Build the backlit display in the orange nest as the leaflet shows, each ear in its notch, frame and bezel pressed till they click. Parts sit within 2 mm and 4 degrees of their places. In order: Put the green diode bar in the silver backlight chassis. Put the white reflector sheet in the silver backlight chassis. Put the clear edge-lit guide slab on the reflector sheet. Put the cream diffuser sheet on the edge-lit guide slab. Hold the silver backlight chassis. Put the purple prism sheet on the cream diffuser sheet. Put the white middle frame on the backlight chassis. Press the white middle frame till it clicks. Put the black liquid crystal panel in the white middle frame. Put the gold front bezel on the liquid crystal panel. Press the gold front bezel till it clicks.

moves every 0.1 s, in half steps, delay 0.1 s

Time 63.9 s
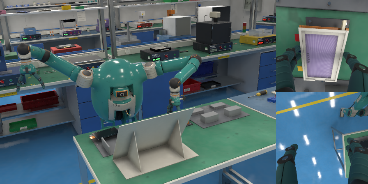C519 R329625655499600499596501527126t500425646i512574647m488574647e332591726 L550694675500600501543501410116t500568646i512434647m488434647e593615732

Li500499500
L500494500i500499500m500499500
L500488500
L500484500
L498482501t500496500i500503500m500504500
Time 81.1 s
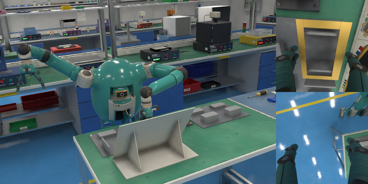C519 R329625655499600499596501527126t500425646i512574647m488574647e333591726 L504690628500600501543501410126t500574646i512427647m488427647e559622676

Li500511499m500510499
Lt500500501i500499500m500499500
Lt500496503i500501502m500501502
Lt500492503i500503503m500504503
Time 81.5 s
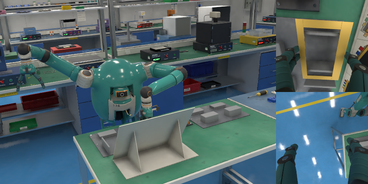C519 R329625655499600499596501527126t500425646i512574647m488574647e333591726 L504690628500600501543501410117t500568646i512434646m488433646e559622676

Li500505502
Lt500492501i500507501m500507501
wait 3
L500490500
L503480501
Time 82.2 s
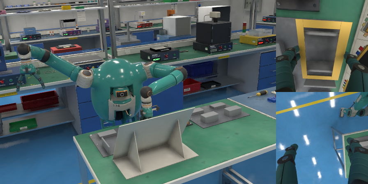C519 R329625655499600499596501527126t500425646i512574647m488574647e333591726 L504690628500600501543501410115t500566646i512434647m488434647e559622676

L515474514
L532474534
L554482554
L567492568
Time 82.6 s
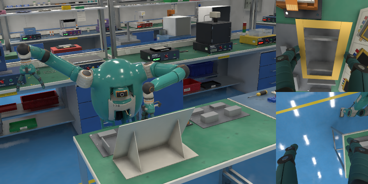C519 R329625655499600499596501527126t500425646i512574647m488574647e333591726 L508685633500600501543501410115t500566646i512434647m488434647e563619680

L574498577
L576498578
L576500578e563482589
L576500578
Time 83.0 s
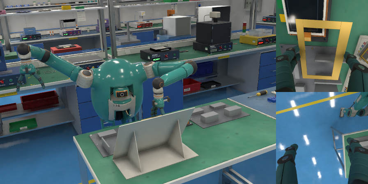C519 R329625655500600499596501527126t500425646i512574647m488574647e333591726 L526684651500600501543501410115t500566646i512434647m488434647e582616700

L576500578
L576506576
L570514572
L561520562
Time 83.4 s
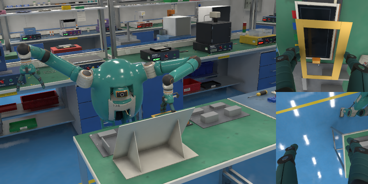C519 R329625655500600499596501527126t500425646i512574647m488574647e333592726 L540685666499600501543501410115t500566646i512434647m488434647e589614717

L538524540
L516526518
L506518504
hold
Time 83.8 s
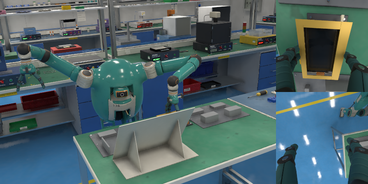C519 R329625655499600499596501527126t500425646i512574647m488574647e333592726 L547690673500600501543501410115t500566646i512434647m488434647e593614729

hold
hold
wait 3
L498504501
L498510501
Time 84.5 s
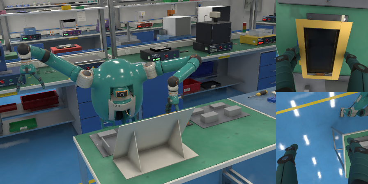C519 R329625655499600499596501527126t500425646i512574647m488574647e333591726 L547691673500600501543501410115t500566646i512434647m488434647e593615729

L500512500
L502510499
L500508500
hold
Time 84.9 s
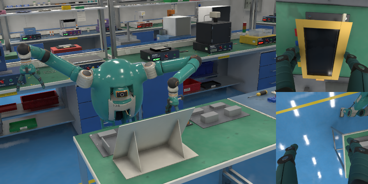C519 R329625655499600499596501527126t500425646i512574647m488574647e333591726 L547693673500600501543501410115t500566646i512434647m488434647e593616729

hold
L500500500t500494501i500504501m500504501
Lt500498500i500501500m500501500
Lt500501500i500499500m500499500
Lt500502500i500498500m500498500
Lt500503500i500497500m500497500
Lt500504500i500496500m500496500
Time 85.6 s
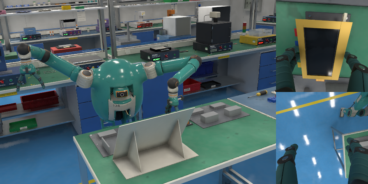C519 R329625655499600499596501527126t500425646i512574647m488574647e333591726 L547693673500600501543501410119t500568646i512432647m488432647e593616729

Li500497500m500498500
Lt500503500m500498500
Li500499500
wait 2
L500494500
L500488500
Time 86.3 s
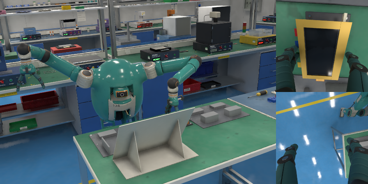C519 R329625655499600499596501527126t500425646i512574647m488574647e333591726 L547693673500600501543501410126t500573646i512428647m488428647e593616729

L500484500
L500482500t500496500i500504500m500504500
L497484499503500501500t500488500i500512500m500511500
L494490496505500503500m500511500
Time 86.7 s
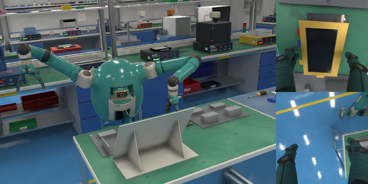C519 R329625655499600499596501527126t500425646i512574647m488574647e333591726 L547689673499600502543502410119t500569646i512433647m488433647e593614729

L492498494t500490499i500511499m500511499
L492502494t500494499i500504499m500503499
Lt500495500i500504500m500504500
Lt500504500
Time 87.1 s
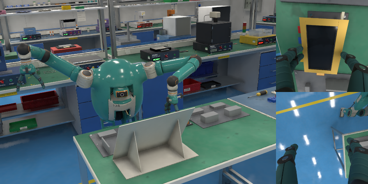C519 R329625655499600499596501527126t500425646i512574647m488574647e333591726 L546689672499600503543504410099t500558645i512443646m488442646e592615727

Lt500500501i500506501m500506501
Lt500498500i500502500m500503500
Lt500498500m500501500
Lt500494500i500503500m500503500
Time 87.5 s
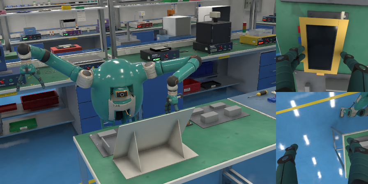C519 R329625655499600499596501527126t500425646i512574647m488574647e333591726 L546689672499600503543504410094t500557646i512446647m488446647e592615727

Lt500499500i500501500m500500499
Lt500496500i500503500m500503500
Lt500500499i500498500m500498500
L500506500
L500512500
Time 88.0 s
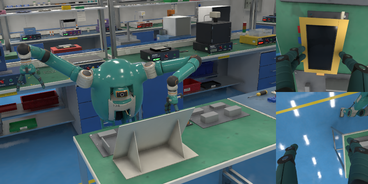C519 R329625655499600499596501527126t500425646i512574647m488574647e333591726 L546689672499600503543504410090t500554646i512447647m488447647e592615727

L500514500t500501500
L500516500
L500518500
L500522500
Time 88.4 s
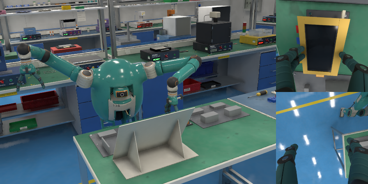C519 R329625655499600499596501527126t500425646i512574647m488574647e333591726 L546691672499600503543503410092t500555645i512446647m488445647e592616727

L501526502e497500492
L499528503t500502501e501502496
L499528503
L499526503t500503501
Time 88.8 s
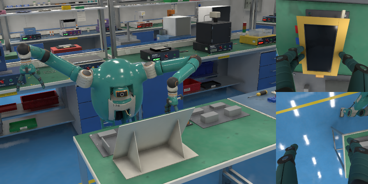C519 R329625655499600499596501527126t500425646i512574647m488574647e333591726 L546691672499600503543503410092t500554645i512444646m488444646e592615726

L499518503i500502501m500502501
L499508503
L499500503t500503501
L500490500
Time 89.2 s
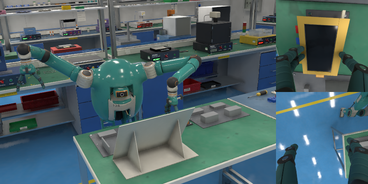C519 R329625655499600499596501527126t500425646i512574647m488574647e333592726 L546691672499600503543503410092t500555646i512446647m488446647e592615727

L500482500i500499500
L500480500t500501500m500499500
L500488500t500499499
Lt500498499
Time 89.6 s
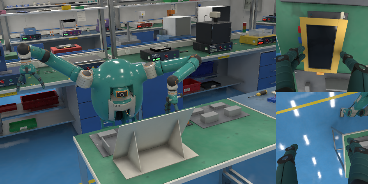C519 R329625655499600499596501527126t500425646i512574647m488574647e333592726 L546688672499600503543504410094t500557646i512446647m488446647e592614727

hold
L500500500
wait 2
L500484500t500509500i500491499m500491499
L499464503t500518500i500483499m500482499
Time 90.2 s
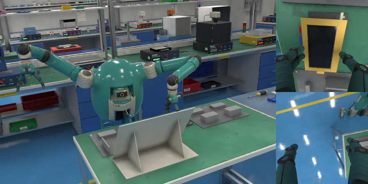C519 R329625655499600499596501527126t500425646i512574647m488574647e333592726 L546687672499600504543504410093t500556645i512445647m488445647e592613728

L494438513t500518501i500482500m500482500
L489420523t500511500i500488500m500488500
L484418535t500504500
L481426544
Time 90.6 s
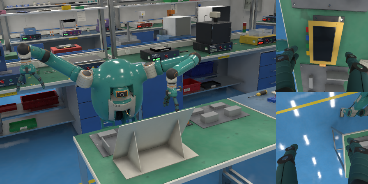C519 R329625655499600499596501527126t500425646i512574647m488574647e333592726 L544675675499600503543503410126t500574646i512427647m488427647e592610731

L482446540
L485466530
L492484515
L497496505
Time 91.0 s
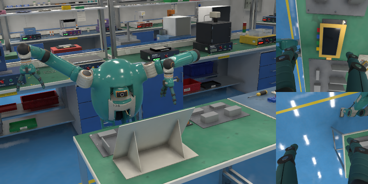C519 R329625655499600499596501527126t500425646i512574647m488574647e333592726 L541663683499600503543503410126t500575646i512426647m488426647e592607736

hold
hold
hold
hold
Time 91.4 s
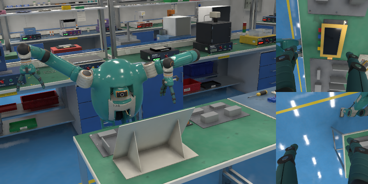C519 R329625655499600499596501527126t500425646i512574647m488574647e333592726 L540663684499600503543504410126t500575646i512426647m488426647e592606737

hold
hold
hold
hold
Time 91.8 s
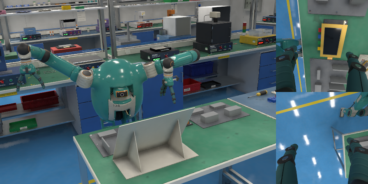C519 R329625655499600499596501527126t500425646i512574647m488574647e333592726 L540663684499600503543504410126t500575646i512426647m488426647e592606736

done
